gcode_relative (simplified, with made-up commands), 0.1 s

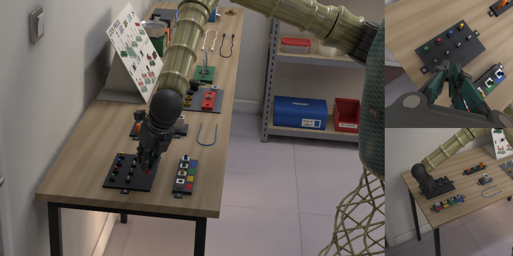R 806 -189 84, 8 -42 -90, -99 -17 -1, 12. Base. Camera 1312 1313 962, -35 -83 -44, -93 37 5

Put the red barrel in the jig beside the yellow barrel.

G91 G1 X-6.4 Y3.7 Z0.0 A0.1 B0.2 C4.0 S8.1
